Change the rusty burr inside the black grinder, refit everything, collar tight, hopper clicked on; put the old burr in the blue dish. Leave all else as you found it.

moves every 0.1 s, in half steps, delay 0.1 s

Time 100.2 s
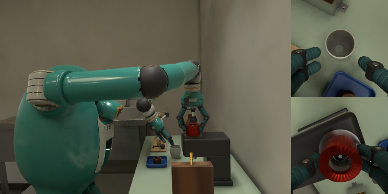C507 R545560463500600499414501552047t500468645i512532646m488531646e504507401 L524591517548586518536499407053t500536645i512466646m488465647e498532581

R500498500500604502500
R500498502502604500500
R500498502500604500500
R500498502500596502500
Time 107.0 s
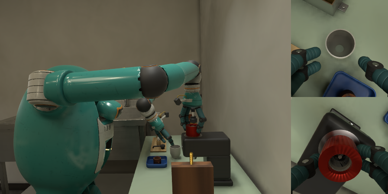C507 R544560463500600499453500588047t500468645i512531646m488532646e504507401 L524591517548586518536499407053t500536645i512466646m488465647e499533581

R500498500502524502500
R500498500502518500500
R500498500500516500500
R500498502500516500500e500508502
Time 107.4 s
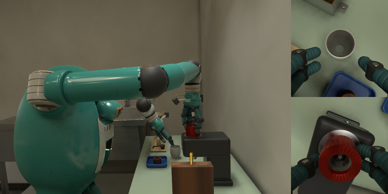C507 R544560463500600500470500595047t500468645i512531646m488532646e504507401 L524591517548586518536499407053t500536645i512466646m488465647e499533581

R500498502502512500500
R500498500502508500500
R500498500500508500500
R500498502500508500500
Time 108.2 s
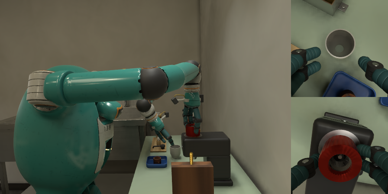C507 R544560463500600500482500598047t500468645i512531646m488532646e504508401 L524591517548586518536499407053t500536645i512466646m488465647e499533581

R500500502502508500500
R500500500502506500500
R500498500500506502500
R500498502500508502500
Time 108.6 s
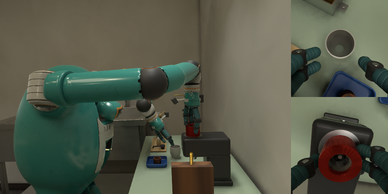C507 R544560463500600500486500599047t500468645i512531646m488532646e504508401 L524591517548586518536499407053t500536645i512466646m488465647e499533581

R500500502502512500500
R500498500502516500500
R500498500500518500500
R500500500500496500500
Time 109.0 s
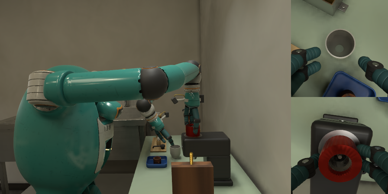C507 R544560463499600500492500600046t500468645i512531646m488532646e504508401 L524591517548586518536500407053t500536645i512466646m488465647e499533581

hold
hold
hold
hold
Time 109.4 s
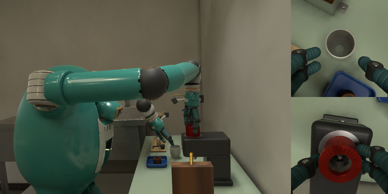C507 R544560463499600500490500600046t500468645i512531646m488532646e504508401 L524591517548586518536499407053t500536645i512466646m488465647e499533581

Rt500524493i500482496m500481496 Lt500506500i500494500m500494500
Rt500506499i500496499m500495499 Lt500508500i500491500m500492500
Rt500499500i500501500m500501500
Rt500498500i500502500m500502500 Lt500504500
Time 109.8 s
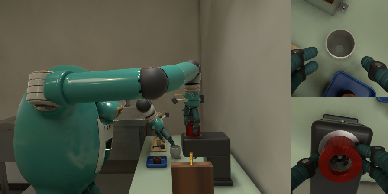C507 R544560463499600500490500600048t500467645i512532646m488533646e504508401 L524591517548586518536499407064t500541645i512460646m488460647e499533581

Rt500497500i500503500m500503500
Rt500495500i500506500m500505500
Rt500491500i500509500m500508500
Rt500494500i500507500m500506500
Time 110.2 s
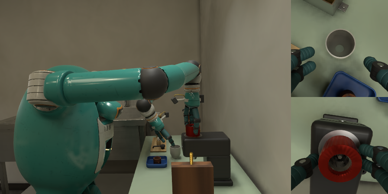C507 R544560463499600500491500600057t500462645i512536646m488537646e504508401 L524591517548586518536499407069t500544645i512457646m488458647e499533581

Ri500504500
Ri500501500
R500494500
R500472500
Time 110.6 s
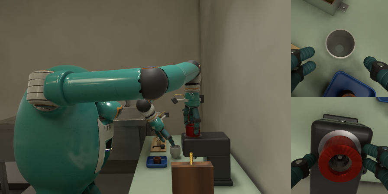C507 R544560463499600500491500600067t500458645i512541647m488541646e504508401 L524591517548586518536499407069t500544645i512457646m488458647e499533581

R500452500
R497446494500500496500
R490452481499498494500
R480468460499494488500
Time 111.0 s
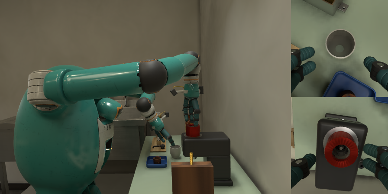C507 R544550462501600500490500600067t500458645i512541647m488541646e503504401 L524591518548586518536499407069t500544645i512457646m488458647e499533581

R472488438497492484500
R464498421496490480500
R462500413496490476500 L504504502
R459502411496490474500 L515514505
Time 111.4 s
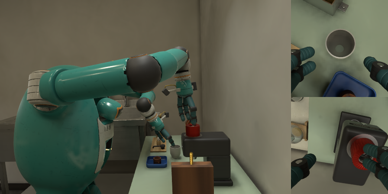C507 R537547447515599498484504599067t500458645i512541647m488541646e498501385 L524591517548586518536499407069t500544645i512457646m488458647e499533581

R460502413496488476500 L525528508502500500500
R459502411496488476500 L529542509
R459502411496488476500 L527546509
R462504415496490476500 L523540510
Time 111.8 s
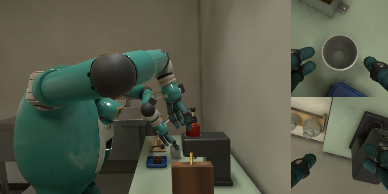C507 R529547428535594497477511597067t500458645i512541647m488541646e484501363 L529598519548586519536500407069t500544645i512457646m488458647e498534582

R467502425496490478500 L517530506
R474502442497492484500 L508514503
R482502461497496490500 L502502500
R492500481500498496500
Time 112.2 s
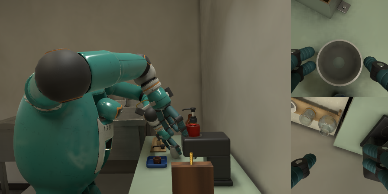C507 R522548413548588498473517595067t500458645i512541647m488541646e465500347 L532603520548586519536500407069t500544645i512457646m488458647e497537582

hold
hold
Lt500498500i500502500m500502500
L500500500t500489500i500510500m500510500
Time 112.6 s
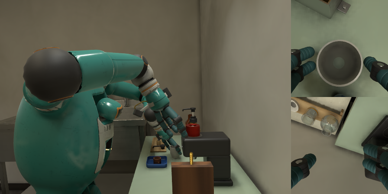C507 R522548412549587498472517594067t500458645i512541647m488541646e461499345 L532603520548586518536500407069t500544645i512457646m488458647e496537582

Lt500488500i500512500m500512500
Lt500488500i500512500m500512500
hold
Lt500489498i500506499m500508499
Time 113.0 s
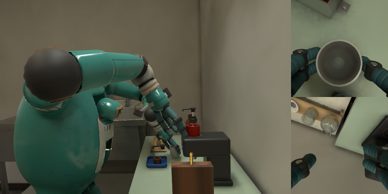C507 R522548412549587498472517594067t500458645i512541647m488541646e461499345 L532603520548586518536500407050t500534646i512468646m488467647e496537582

Lt500476492i500516496m500518495
Lt500465485i500525492m500527491
Lt500467486
L500482498t500465486i500527492m500531491
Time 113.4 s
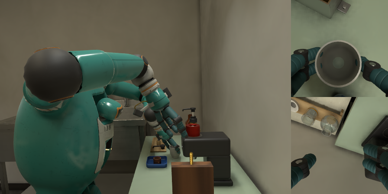C507 R522548412549587498472517594067t500458645i512541647m488541646e461500345 L532603520548586518536500407046t500531645i512469646m488467647e496537582

L502458496500504500500t500466486m500531490
L504436484500512500500
L505420467500520502500
L508410457500528502500
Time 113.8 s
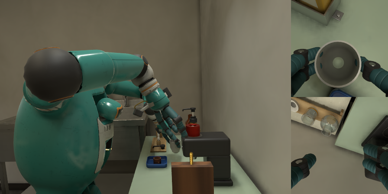C507 R522548412549587498472517594067t500458645i512541647m488541646e461499345 L533593518549586515530500405046t500531644i512469646m488467647e498532583

L510410457500530500500
L510410457500528500500
L508408455500528500500
L508408455500530500500e515440487
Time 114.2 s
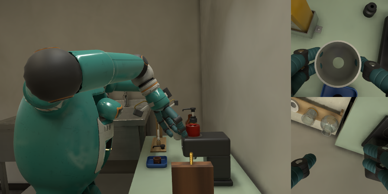C507 R522548412549587498472517594067t500458645i512541647m488541646e461499345 L535572508551586504508500400046t500531644i512469646m488467647e502521580

L510410455500530502500
L511414451500530502500
L513420443500532500500
L516428432500532500500
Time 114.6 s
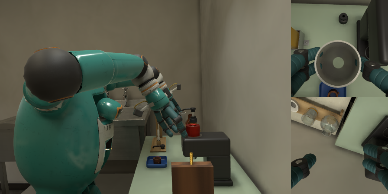C507 R522548412549587498472517594067t500458645i512541647m488541646e461500345 L537553496550586492485500401046t500531644i512469646m488467647e505509576

L519440422500532500500
L520458412498534500500
L519472408498532500500
L518482414500528500500
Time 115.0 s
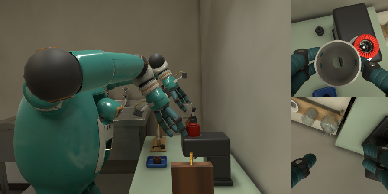C507 R522548412549587498472517594067t500458645i512541647m488541646e461499345 L541541478547586480460500408046t500531644i512469646m488467647e510503565

L517492428500522500500
L511508451498514500500
L506520475500508498500
L503518492
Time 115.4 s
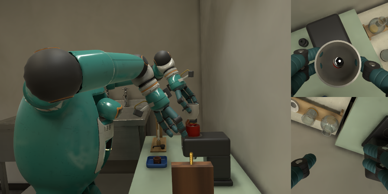C507 R522548411549587498472517594067t500458645i512541647m488541646e461499345 L544541464543586473448500415046t500531644i512469646m488467647e514503554

L500508498
L500502500498500500500
hold
hold
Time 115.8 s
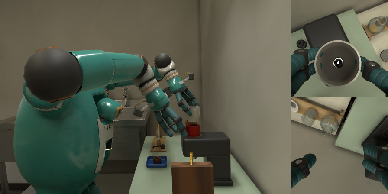C507 R522548412549587498472517594067t500458645i512541647m488541646e461499345 L544543463543586473447500415046t500531644i512469646m488467647e515505553

L498502500
L498508498502500500500
L500512498
L500510498
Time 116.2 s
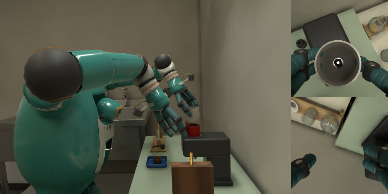C507 R522548412549587498472517594067t500458645i512541647m488541646e461499345 L544544463543586473447500415046t500531644i512469646m488467647e515505553

L500510500
L500510500
L500510500
L500510500
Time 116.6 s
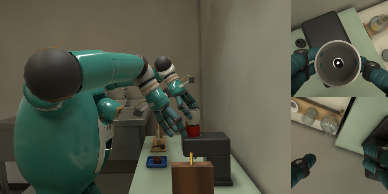C507 R522548412549587498472517594067t500458645i512541647m488541646e461500345 L544546463543586473447500415046t500531644i512469646m488467647e515507553

L500508500
L500510500
L500514500
L500518500
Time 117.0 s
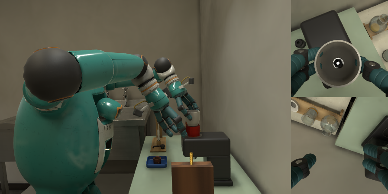C507 R522548412549587498472517594067t500458645i512541647m488541646e461499345 L544547463544586473447501415046t500531644i512469646m488467646e515507553

L500522500
L500526500
L500530500m500530491
R502500500 L500532500
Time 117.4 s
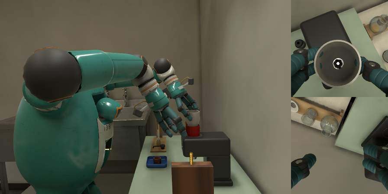C507 R521548412549587498472517594067t500458645i512541647m488541646e461500345 L544547463545585473447501415046t500530644i512469646m488467646e515508553

L500536500
L502502500500500502500
R504500498 L502500500
L502504500500500502500
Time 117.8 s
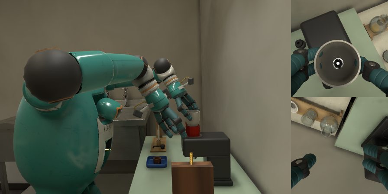C507 R522549412548588498472517594067t500458645i512541647m488541646e461500345 L544547463544585473446501416046t500530644i512468646m488466646e515508553

hold
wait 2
L500504500500500502500t500476492i500520495m500522495
Lt500493498i500506499m500507499
Lt500501500i500499500m500499500
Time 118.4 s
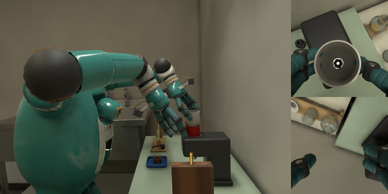C507 R522548411549587498472517594067t500458645i512541647m488541646e461500345 L544547463544586473447501416046t500530644i512468646m488466646e515507553

Lt500502500i500498500m500498500
Lt500503500i500497500m500497500
Lt500504500i500496500m500496500
Lt500513501i500488500m500488500
Li500490500m500491500
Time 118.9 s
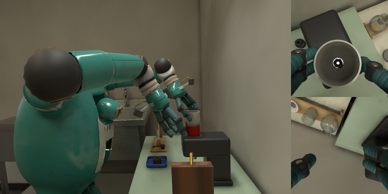C507 R522548411549587498472517594067t500458645i512541647m488541646e461500345 L544548463544586473446501416054t500535644i512465646m488463646e515508553

Lt500508501m500495500
hold
L498496502t500501500
L489476507
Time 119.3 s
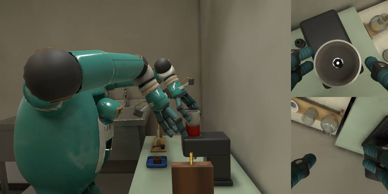C507 R522548411549587498472517594067t500458645i512541647m488541646e461500345 L544548463544586473446501416074t500546646i512455646m488455646e515508553

L477456516
L470444525500498500500
L467446537500496502500
L475466559500490502500
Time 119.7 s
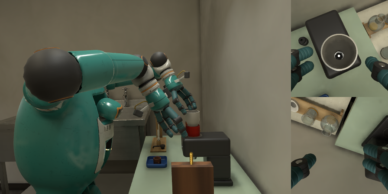C507 R522548411549587498472517594067t500458645i512541647m488541646e461500345 L539539466544586473447501415074t500546645i512455646m488455646e514503556

L485488580500482502500
L491502595500478502500
R500500502 L492506603502478502500
L490508605502478504500
